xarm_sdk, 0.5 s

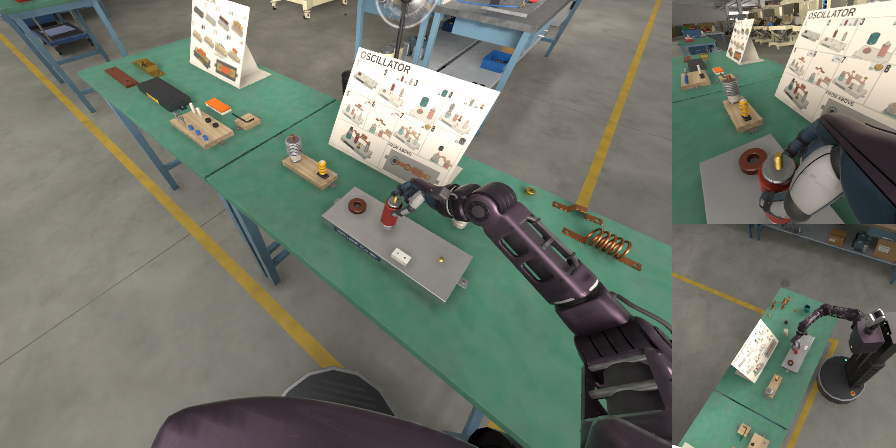R 524 -48 954, -11 67 -73, 99 17 1, 22, tips 12 15 104, 12 62 105, 5 38 53, -9 36 47, -18 35 42. Base. Head 11 54. Camera 123 12 1399, 58 11 -81, 19 -98 0
arm.set_servo_cartesian([523.6, -47.6, 954.3, 179.0, -43.1, 100.6])
arm.set_gripper_position(228)
arm.move_thumb(12.3, 15.5, 104.2)
arm.move_index(12.2, 61.8, 105.1)
arm.move_middle(5.2, 37.6, 52.7)
arm.move_ring(-8.5, 35.7, 46.7)
arm.move_little(-18.3, 35.2, 42.3)
base.move(0.0, 0.0, 0.0)
head.move(10.9, 53.7)

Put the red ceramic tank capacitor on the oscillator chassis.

arm.set_servo_cartesian([522.7, -47.7, 951.8, 178.8, -42.9, 100.7])
arm.set_gripper_position(69)
arm.move_thumb(14.3, 31.4, 100.9)
arm.move_index(14.3, 45.3, 101.1)
arm.move_middle(5.2, 37.8, 53.4)
arm.move_ring(-9.0, 35.1, 47.3)
arm.move_little(-17.8, 34.8, 42.6)
